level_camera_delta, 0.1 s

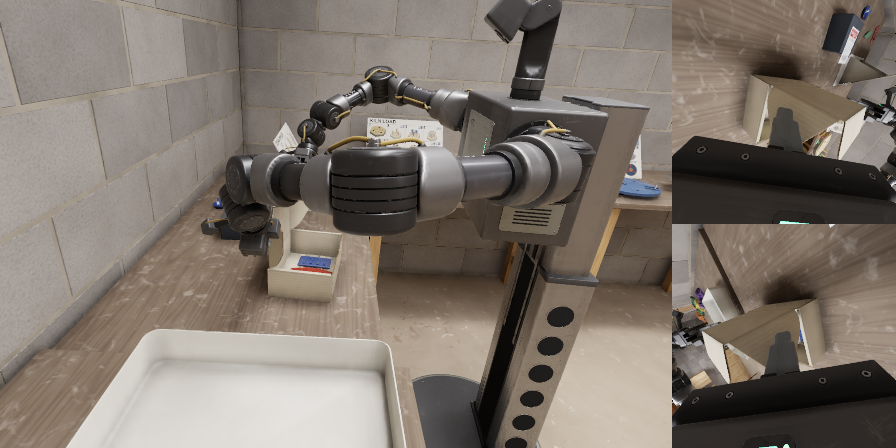R -94 398 1126, -14 71 -69, 13 71 70, 0. L -137 399 778, 4 71 71, 4 -71 71, 0. Base. Camera 581, 2 41 91, 100 -5 0

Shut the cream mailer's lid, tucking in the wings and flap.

R494500485500500500500 L500500515500499500500 B500500500
